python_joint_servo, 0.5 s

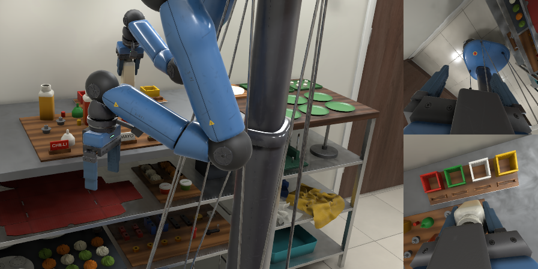R joints 31 24 93 -5 -97 13, 542 -520 157, 24 -24 -94, -72 -70 0, 52. L joints 0 -33 145 0 -112 0, 222 216 114, 0 0 -100, 0 -100 0, 94. Torso joints 753. Base. Camera -330 1157 673, 29 -88 -38, -94 -34 7
right.servo_j([0.548, 0.410, 1.624, -0.085, -1.699, 0.225])
right.gripper.move(0.052)
left.servo_j([0.002, -0.577, 2.533, 0.000, -1.955, -0.002])
left.gripper.move(0.094)
torso.move(0.753)
base.move(0.000, 0.000, 0.000)

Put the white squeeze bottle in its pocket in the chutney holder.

right.servo_j([0.660, 0.661, 1.217, -0.039, -1.530, 0.095])
right.gripper.move(0.048)
left.servo_j([0.004, -0.577, 2.533, 0.000, -1.955, -0.004])
base.move(0.000, 0.000, 0.001)
